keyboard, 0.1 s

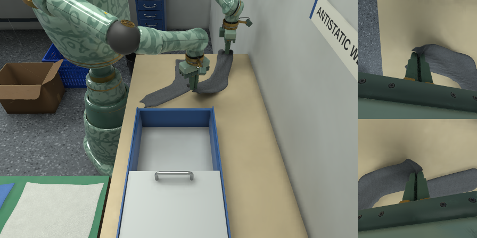R 56 693 861, 0 100 0, -87 0 -50, 3. L 225 693 1129, 0 100 0, -6 0 -100, 3. Base. Camera 774, 0 72 70, 100 1 0

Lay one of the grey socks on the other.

R> a18 r4 s3 q1 x3 L> a21 r4 s1 q1 x3
